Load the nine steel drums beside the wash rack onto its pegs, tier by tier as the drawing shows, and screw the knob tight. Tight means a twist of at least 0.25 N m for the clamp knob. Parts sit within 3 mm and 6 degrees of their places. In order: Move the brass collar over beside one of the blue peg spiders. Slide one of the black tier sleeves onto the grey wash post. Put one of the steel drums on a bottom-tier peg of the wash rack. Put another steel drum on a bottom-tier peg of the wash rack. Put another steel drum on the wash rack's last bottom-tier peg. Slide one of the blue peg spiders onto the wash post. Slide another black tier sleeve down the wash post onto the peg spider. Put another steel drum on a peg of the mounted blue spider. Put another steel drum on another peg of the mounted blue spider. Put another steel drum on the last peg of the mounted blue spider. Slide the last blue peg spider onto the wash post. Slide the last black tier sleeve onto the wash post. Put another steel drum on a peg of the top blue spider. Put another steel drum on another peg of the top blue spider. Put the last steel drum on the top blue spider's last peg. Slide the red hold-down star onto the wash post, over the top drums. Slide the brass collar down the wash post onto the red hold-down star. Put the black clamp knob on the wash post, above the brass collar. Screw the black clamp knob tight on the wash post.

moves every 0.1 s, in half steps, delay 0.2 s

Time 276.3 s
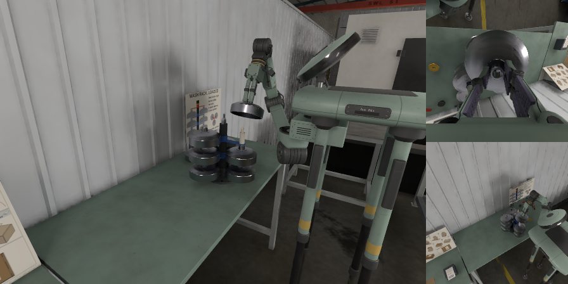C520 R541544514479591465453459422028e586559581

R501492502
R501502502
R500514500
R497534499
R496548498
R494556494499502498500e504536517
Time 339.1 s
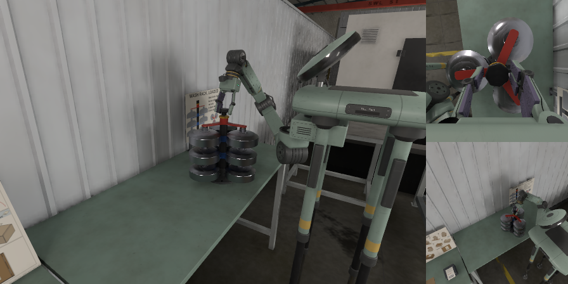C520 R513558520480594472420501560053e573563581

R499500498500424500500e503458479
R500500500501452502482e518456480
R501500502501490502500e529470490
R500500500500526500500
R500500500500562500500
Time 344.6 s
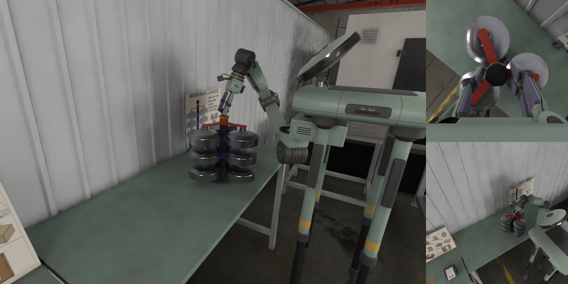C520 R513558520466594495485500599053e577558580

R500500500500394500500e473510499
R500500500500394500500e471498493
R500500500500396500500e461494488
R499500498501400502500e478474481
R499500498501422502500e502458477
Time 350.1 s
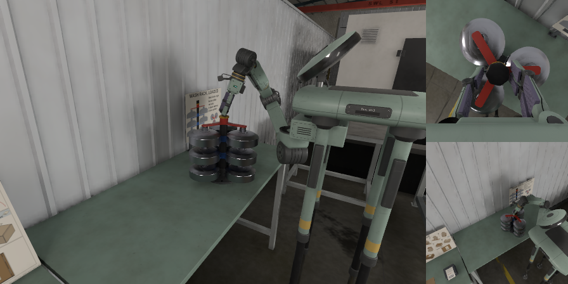C520 R513558520466594498494500600054e578556578

R498500501500396500500e482518505
R498500501500394500500e471514500
R498500501500396500500e467502494
R500500500500396500500e461496488
R499500498501402502500e479474480
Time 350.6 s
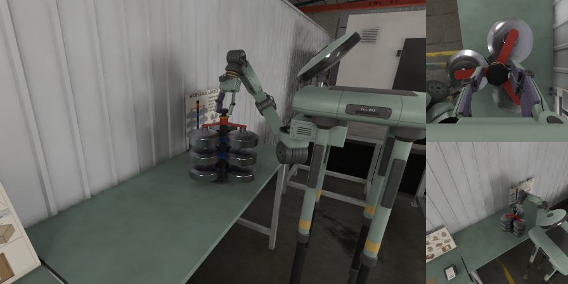C520 R513558521482594470415500552054e573563581

R499500498501422502500e503458479
R502500499500452500500e517458482
R503500501500476500500
hold
R498500501
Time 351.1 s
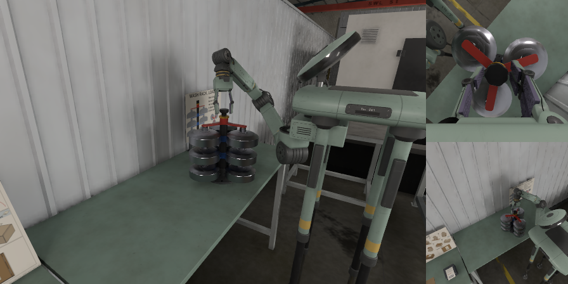C520 R513558520506594466402500482054e570556577

R500500500500500500500
R500500500500502500482
R500500500500516500500e522490500
R500500500500536500500
R500500500500564500500
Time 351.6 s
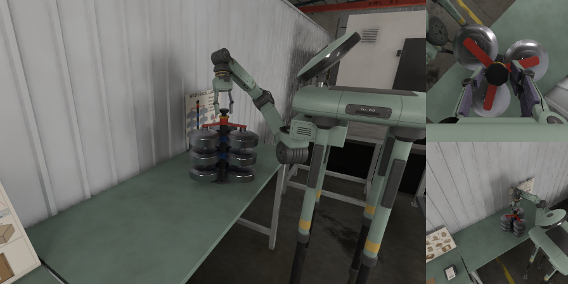C520 R513558520508594466403500477051e570556577

R500500500500586500500e572486502
R500500500500602500500e564496505
R500500500500604500491e547502505
R500500500500606500500e537498501
R502500499502604499500e525490495
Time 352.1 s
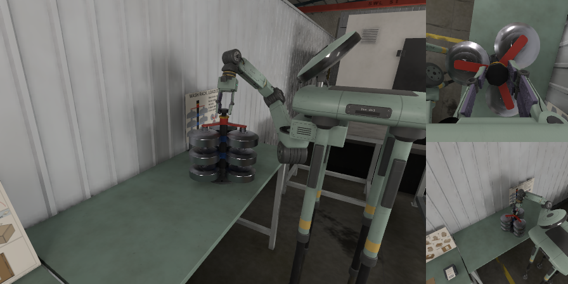C520 R513558520484594469411500546042e585552577

R502500499502606499500e518482488
R502500499500604500500e507474481
R502500499500602500500e494468477
R502500499500598500500e474472479
R502500499499576498500e459484486
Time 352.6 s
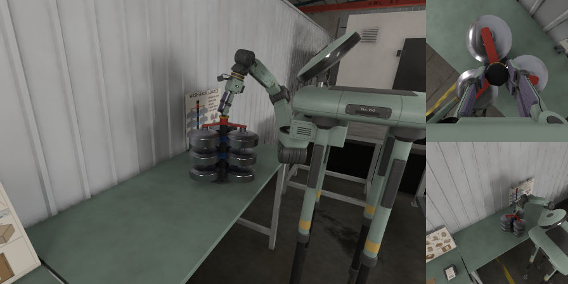C520 R513558520466594495487500599042e591549575

R502500499499548498511e459498494
R502500499500510500500
R500500500500474500500e472530519
R500500500499436498500
R498500501499412498500e462564537
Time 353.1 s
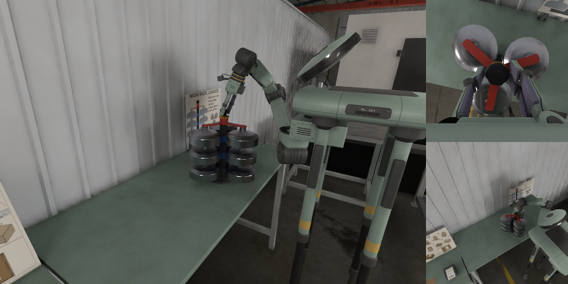C520 R513558520467594510529500596053e584547573

R498500501500400500500e474556530
R500500500500396500500e486542522
R500500500500396500500e489528512
R500500500500396500500e482520505
R500500500501394502500e471514500
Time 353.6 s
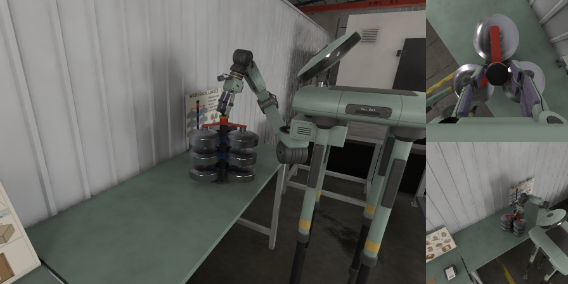C520 R513558520469594485457501590053e577560581

R498500501501394502500e467502494
R498500501500398500500e461496488
R500500500500402500500e478474481
R499500498500424500500e503458479
R502500499501452502482e518456480
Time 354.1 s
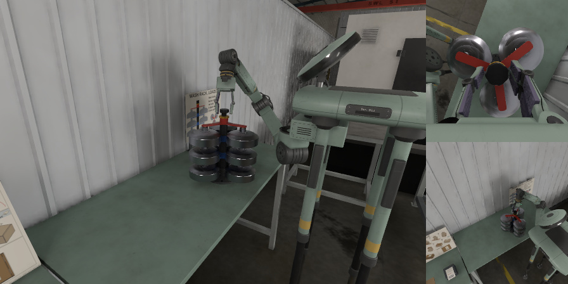C520 R513558521494594466401500516053e569563580

R501500502501492502500e529470490
R501500502500526500500e544478497
R500500500500562500500
R500500500500590500500e572486502
R500500500500602500500e559498506
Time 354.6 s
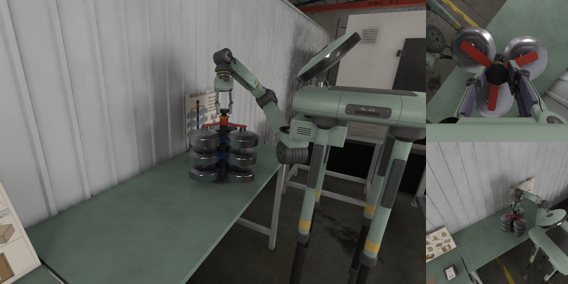C520 R513558521505594466401500487043e574554577

R502500499500604500492e545502506
R502500499500604500500e536498500
R501502497500606500500e527490494
R501502497500606500500e515482487
R501502497499604498500e505474482
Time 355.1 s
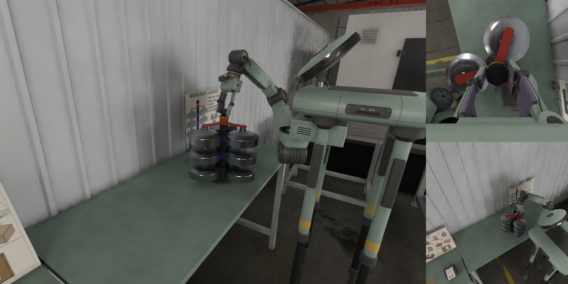C520 R513558521474594478435500576041e589552577

R501502497499604498500e494468477
R501500497499598498500e474472479
R501500497499576498500e458486487
R501500497499548498512e456498496
R501500497499508498500
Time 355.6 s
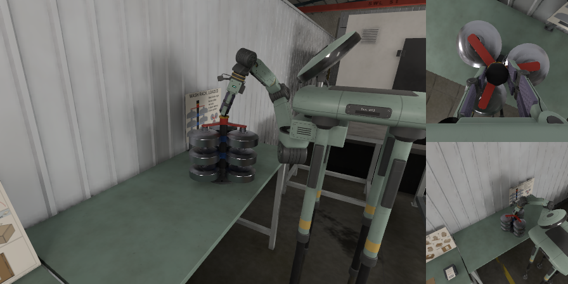C520 R513558520466594507521500598041e590546573

R500500500500472500500e471532522
R501500502500438500500
R499502503499412498500e462566537
R498500501499398498500e471560532
R500500500500396500500e485542520
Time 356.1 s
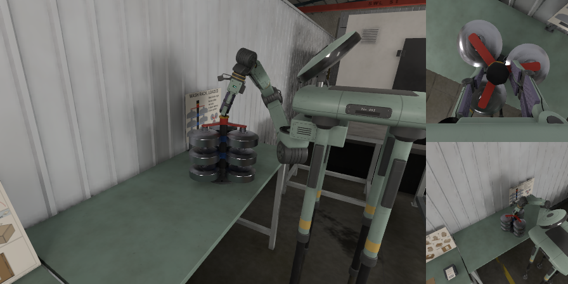C520 R513558520466594504512500599054e581552576

R500500500501396502500e491526511
R498500501500394500500e482520505
R498500501500394500500e471512500
R498502501500396500500e467502494
R500500500501396502500e459496489
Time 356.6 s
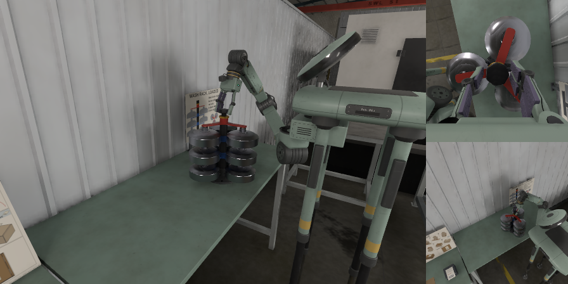C520 R513558520480594472420501560054e575563581

R500500500501402502500e478474481
R499500498500424500500e502456477
R500500500500452500500e515458480
R500498500501476502500
hold
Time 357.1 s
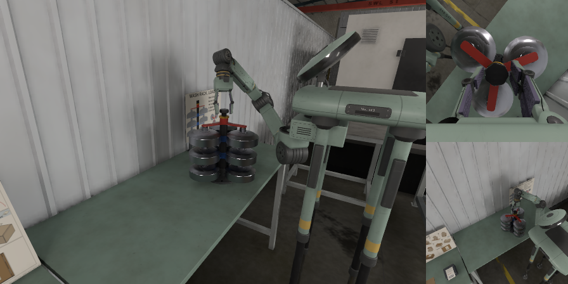C520 R513558520505594466401500486054e569559578

R500500500500500500500e504496499
hold
R500500500500500500500
R498500501500502500482
R500500500500516500500
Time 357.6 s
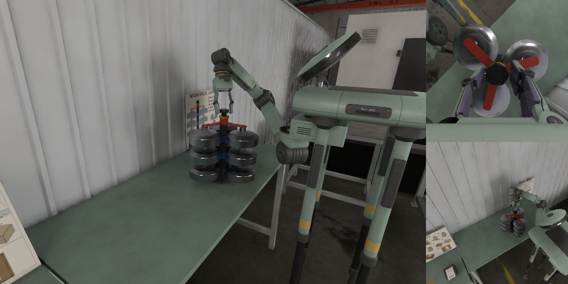C520 R513558520508594467403500475054e570555576

R501500502500536500500
R503500501500564500500
R500500500500588500500e572486502
R500500500500600500500e563496504
R502500499500602500500e548502504
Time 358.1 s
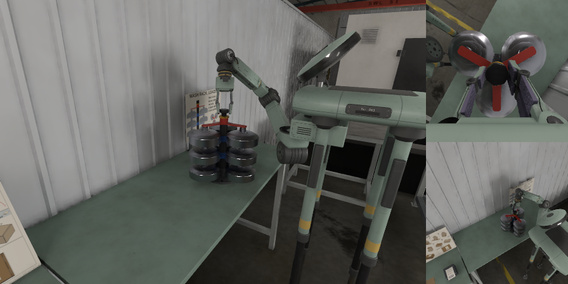C520 R513558521497594466401500510042e578553577

R502500499500606500492e537498501
R502500499500606500500e527490497
R502500499500604500500e517482489
R502502499499604498500e507474481
R501502497501602497500e493468476
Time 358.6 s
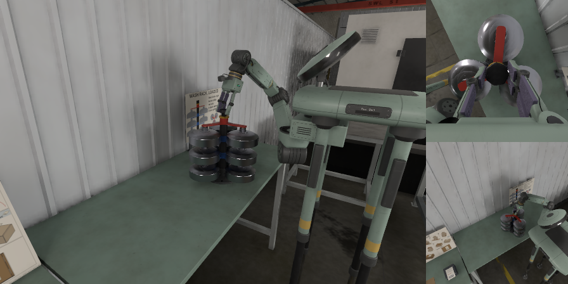C520 R513558520470594483451500587042e590552577

R501500497499600498500e473472477
R501500497500576500500e461486488
R501500497500546500511e459498496
R502500499500510500500
R502500499499474498500
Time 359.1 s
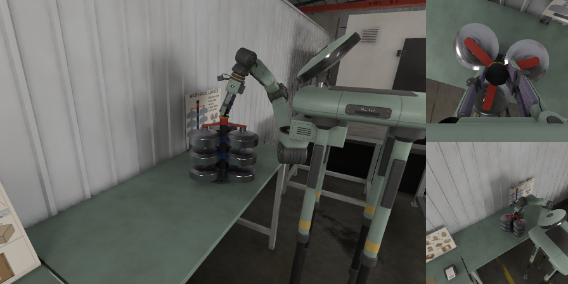C520 R513558520467594510530500595042e587546572

R501500502499438498500e459556535
R498500501500410500500e459568540
R498502501500400500500e472558531
R500502500500396500500e485542520
R500500500500394500500e489528512
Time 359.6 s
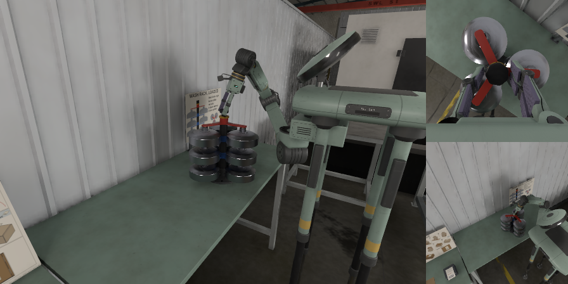C520 R513558520466594494485500599053e578556578

R498500501500394500500e482520505
R498500501501394502500e471512500
R498500501501396502500e467502494
R500500500500396500500e461496488
R500500500500400500500e477472480
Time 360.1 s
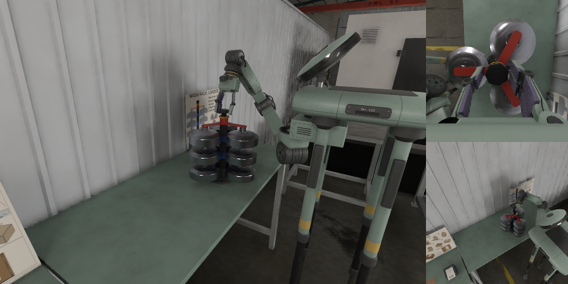C520 R513558521485594469410500544053e573563581

R499500498500424500500e503456479
R500498500501454502482e518456480
R501500502501490502500
R501500502500526500500e544478497
R500500500500562500500e568478500
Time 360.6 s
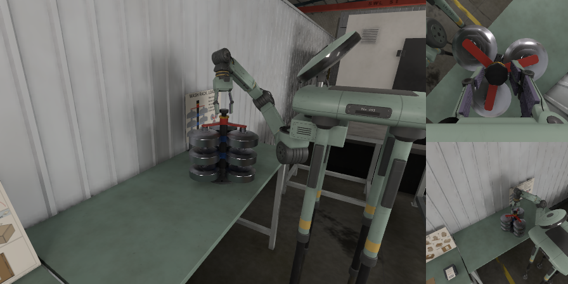C520 R513558520507594466402500478051e570556577

R502500499500588500500e572486502
R502500499500604500500e564496505
R502500499500606500492e551500504
R502500499500608500500e539498500
R502500499500606500500e524490493
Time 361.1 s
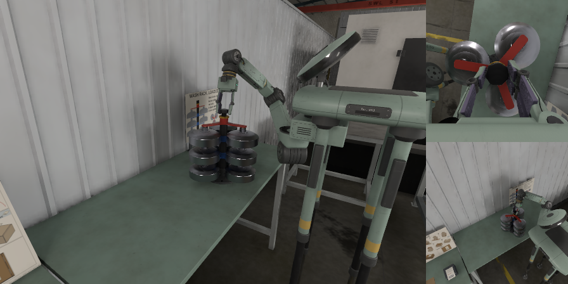C520 R513558521485594469411500545042e585553577

R501500497500604500500e515482487
R501500497500606500500e507474481
R501500497500602500500e493468478
R501500497499596498500e472472480
R501500497499576498500e458484487
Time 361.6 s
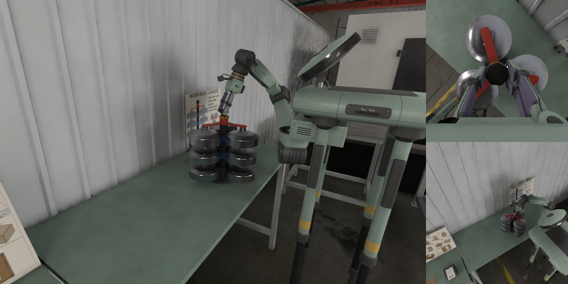C520 R513558520466594495488500599041e592549575

R501500497500548500511e458498495
R502500499500508500500
R502500499500474500500e470532520
R501498502499438498500
R498500501499412498500e462566537
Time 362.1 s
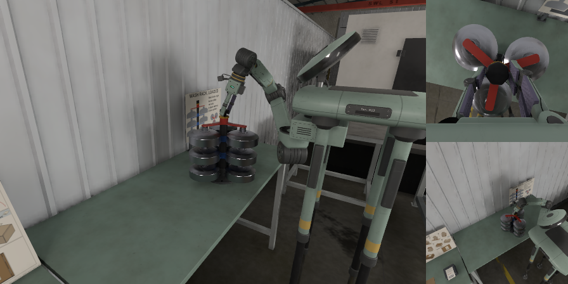C520 R513558520467594511532500595048e584546573

R497502502500400500500e474558530
R500500500500396500500e487542521
R500500500500396500500e492526513
R499500503500394500500e483520507
R498500501500396500500e471512500
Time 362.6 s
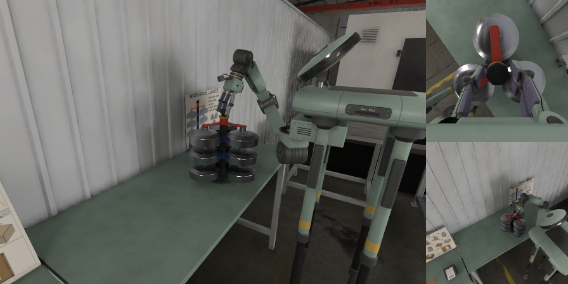C520 R513558520471594482448500586053e577560581

R498500501500396500500e467502494
R499500498501396502500e458496487
R499500498501400502500e478474481
R497500499500424500500e504456478
R501498502500450500500e515456480
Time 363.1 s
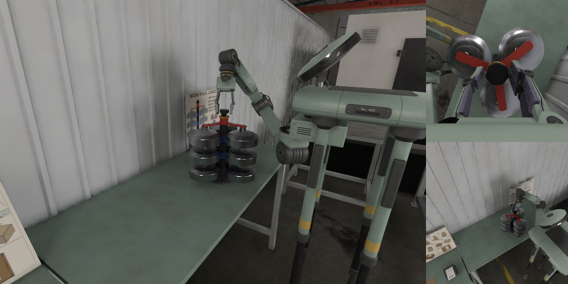C520 R513558521498594466400500507053e569563580

R501500502501474502500
hold
Re504496499
hold
hold
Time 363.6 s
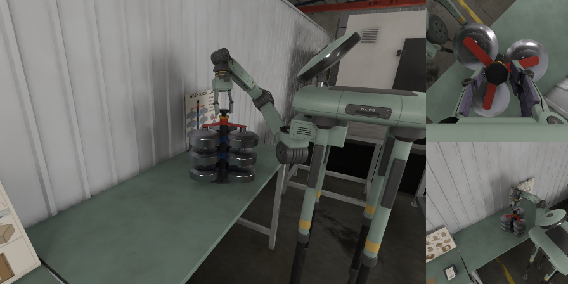C520 R513558521509594467403500475053e570556576

R500500500500516500482
R500500500500538500500
R503500501500566500500
R503500501500588500500e573488504
R502500499500602500500e564498505
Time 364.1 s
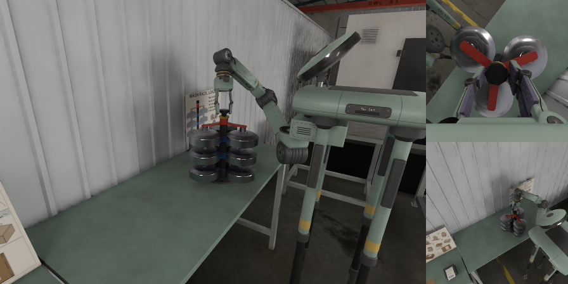C520 R513558521504594466401500487047e574554577

R502500499500606500500e549502505
R502500499500604500491e536498500
R502500499500604500500e528492495
R502500499500604500500e518482488
R501500497500606500500e508474483
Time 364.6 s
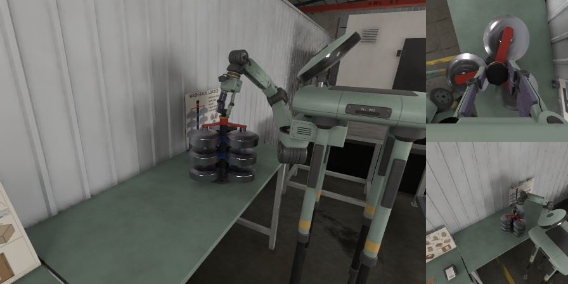C520 R513558521476594476428500570042e589552577

R501500497500604500500e494468477
R501500497500598500500e474472479
R501500497500576500500e462486487
R501500497500552500511e459496494
R502500499499512498500
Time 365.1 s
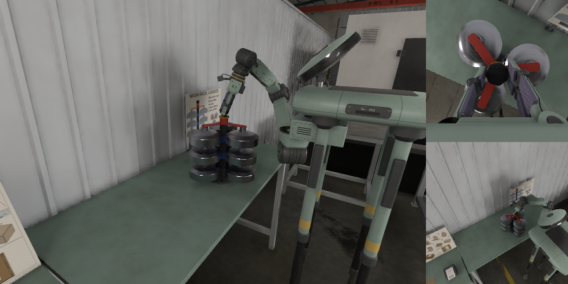C520 R513558520466594507520500598042e589546573

R502500499499476498500
R501500502500438500500e461556536
R498500501500412500500e461566538
R497500502500400500500e472560531
R499500503500396500500e486544522
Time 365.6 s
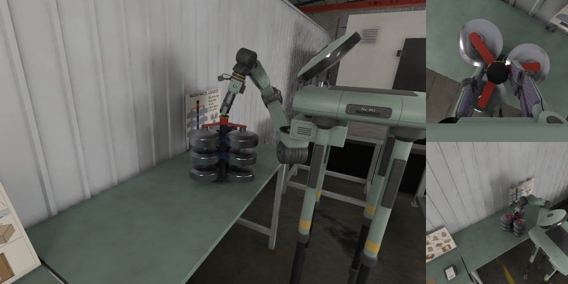C520 R513558520466594501503500600053e580552576

R500500500500396500500e490528514
R500500500500394500500e483520507
R498500501500394500500e471514500
R498500501500394500500e467502494
R497500499501396502500e461496488
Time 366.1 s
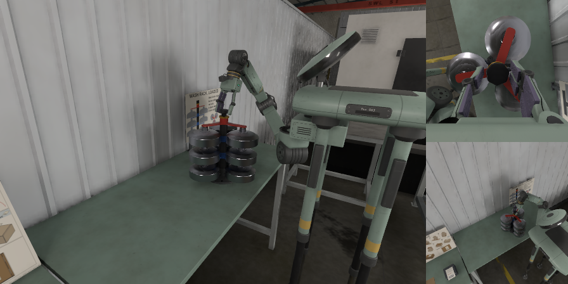C520 R513558521480594472420500560053e575563581

R499500498501404502500e479474480
R500500500500424500500e504456478
R501498502500452500482e518454480
R500500500500492500500
R500502500500526500500e542480498
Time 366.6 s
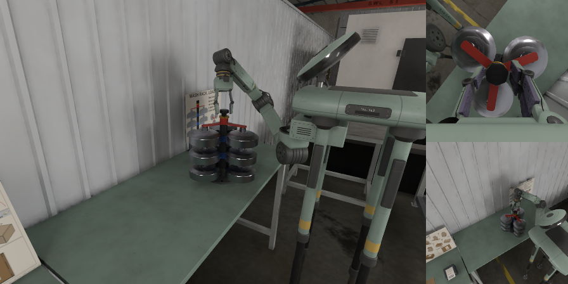C520 R513558521507594466402500482053e569559578

R501500502501562502500
R500500500501590502500e574486503
R502500499500604500500e564498505
R502498499499606498500e548502504
R502498499500608500500e540496499
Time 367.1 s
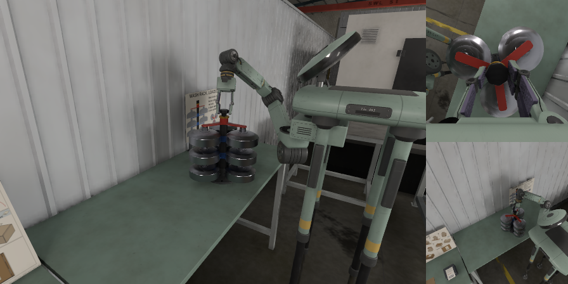C520 R513558521493594466402500518043e582552577

R502498499500608500500e530488494
R502498499499608498500e520480487
R502498499499602498500e508476483
R502498499500578500500e504474481
R502498499500556500500e500478486
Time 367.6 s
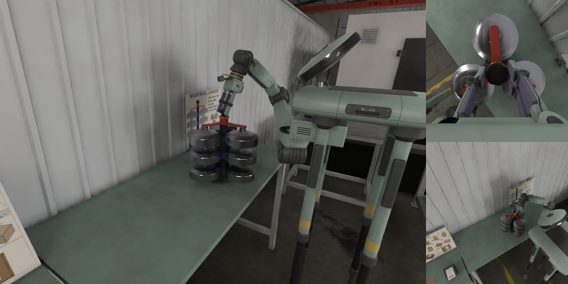C520 R513558520468594488466500594043e591551576

R499498498500542500500e493486490
R499498498499538498500e494484487
R500500500500490500490e504502502
hold
hold
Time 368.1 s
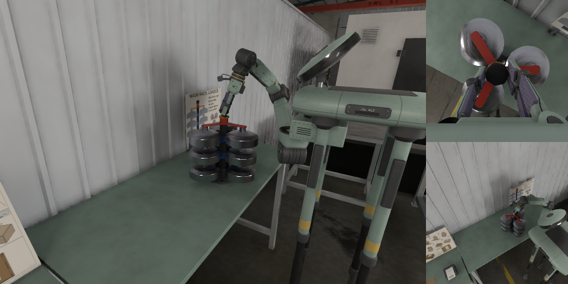C520 R513558520466594502506500600042e590547573

hold
R500500500
R500500500500500500500
R500500500500508500500
R502500499500516500500
R502498499500526500500e500486490
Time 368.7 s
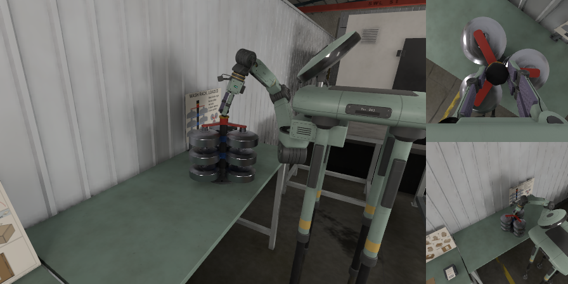C520 R513558520466594499497500600042e591547574

R500498500500532500500e488492493
R500498500502530499500e484494494
R500496500500522500500e488494493
R500496500500514500500
hold
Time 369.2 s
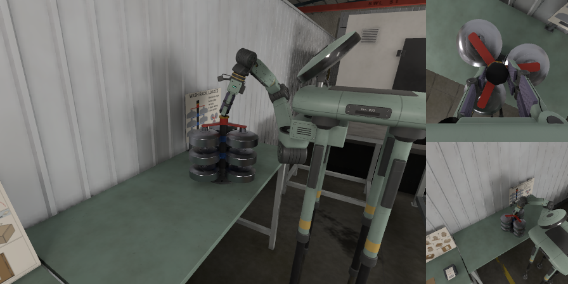C520 R513558520466594505514500599042e589546573

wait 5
R502494499
hold
hold
R502492499500506500516
hold
R502494499
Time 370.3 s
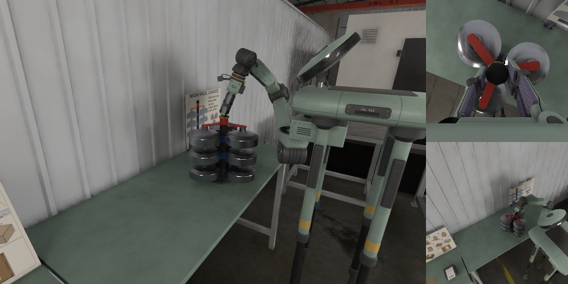C520 R513558520466594506516500599041e589546573

hold
hold
hold
R500494500498500504500
R500482500492498510500
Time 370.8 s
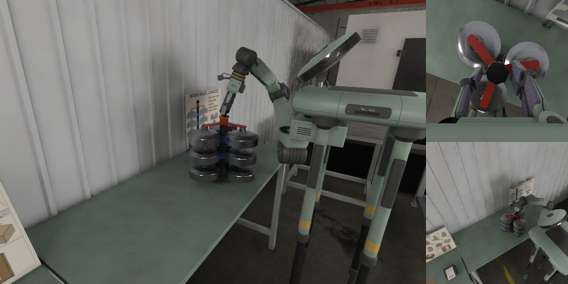C520 R513557520466594506519500598058e589545572

R502468499489492512500e498518516
R506456494491484508503e488512511
R512456482496470505500e478510507
R525468469501450504500e468520510
R534480458504432502500e455530516
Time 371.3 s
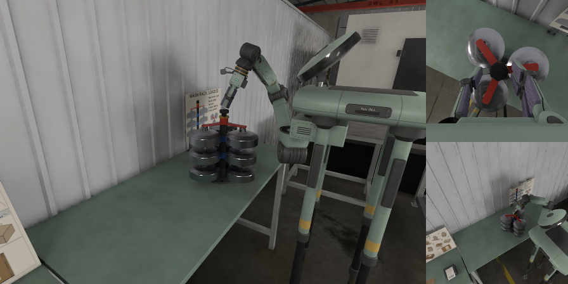C520 R514550519460591497510507599060e589548574

R539490454506422501500e442532515
R541494450507418500500e433530509
R544494451507418500500e428526500
R544494454504418499500e429520495
R537494458504426499500e458504492
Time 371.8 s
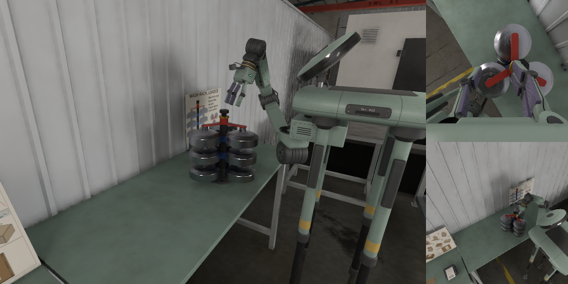C520 R524546508466591477447503585061e576554577

R531496467506442498500e474492486
R523498477509462496500e477486484
R513498487508478494500
R504500495505492497500
R502500499502498499500
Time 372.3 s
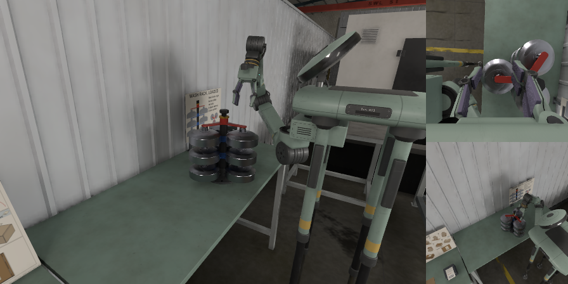C520 R532545499483593469412499547061e565555575

R500500500
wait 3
R500502500
R498504501
hold
hold
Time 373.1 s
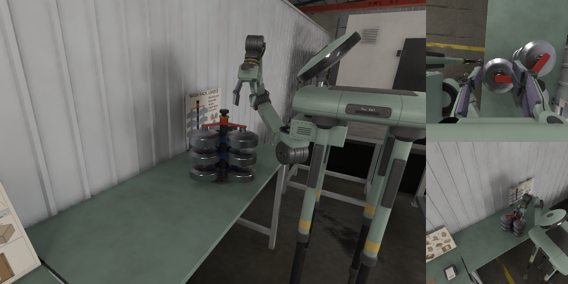C520 R533545499485594470411500545061e563554574

hold
hold
hold
hold
hold
